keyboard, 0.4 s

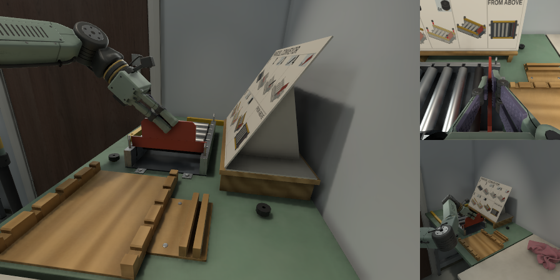R -94 148 494, 74 67 -5, -8 1 -100, 5. Base. Camera 268, 3 36 93, 100 -7 0

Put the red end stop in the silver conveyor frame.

> f9 s1 x5
